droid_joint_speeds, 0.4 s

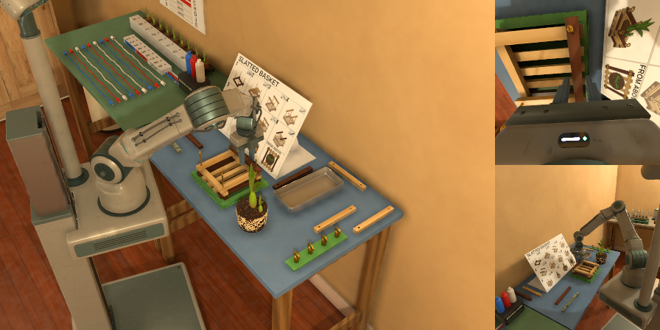R joints 39 49 64 118 -58 53 -50, 495 68 79, -1 1 -100, 96 29 0, 30. Torso joints 512. Base. Camera 54 -1263 1298, 24 71 -66, 94 -33 -2

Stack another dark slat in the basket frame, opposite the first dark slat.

[0.08, -0.22, 0.27, -0.02, 0.31, 0.18, -0.09, 0.73, 0.000, 0.000, 0.000, 0.000]
